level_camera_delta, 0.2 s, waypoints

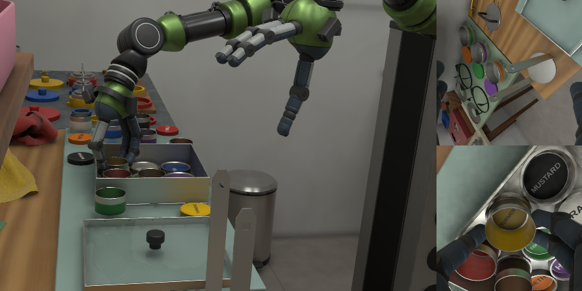R -172 393 1117, 1 100 0, 52 0 86, 44, tips 0 -30 145, 12 31 147, -12 30 146. L 67 171 790, -54 72 -43, 57 69 44, 126, tips 0 75 145, 12 -74 147, -12 -74 147. Base. Camera 457, 2 30 95, 100 -7 0

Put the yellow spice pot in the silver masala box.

R500501500500500500486t500508498i500493499m500493499 L500500500 B500500500
